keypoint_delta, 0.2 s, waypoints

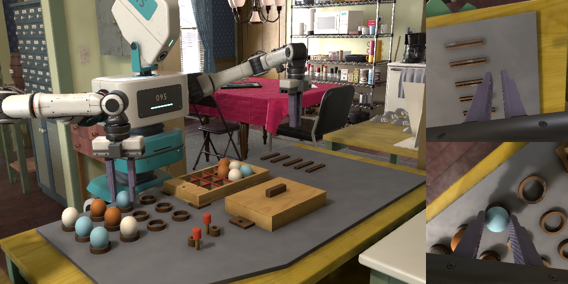R -260 443 1092, 0 100 0, 100 0 -5, 40. L 291 357 1538, 0 100 0, 74 0 67, 16. Base. Camera 494, -1 26 96, 100 3 0

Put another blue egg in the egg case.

R500487500504500500495500500 B500500500
